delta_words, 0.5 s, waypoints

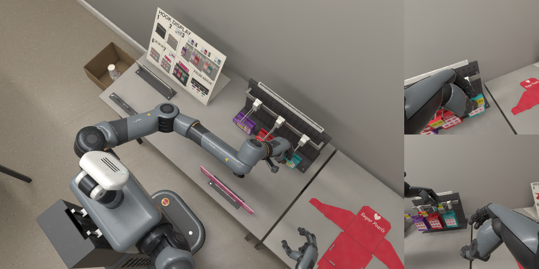R 259 1283 73, -34 67 66, 85 -7 52, 53, tips 16 12 124, 27 82 125, 6 82 125, -13 40 66. L 254 1277 358, 33 91 -25, -67 4 -74, 3, tips 16 -37 123, 24 -56 125, 6 -57 124, -14 -43 56. Base. Camera 1584, -5 94 34, 100 5 0

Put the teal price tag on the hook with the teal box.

R open 1t500500500i500500500m500500500r500500500 L right 8 down 18 away 9 ccw 1 tipleft 1 close 3t502488496i499508497m500505498r500500500 B500500500
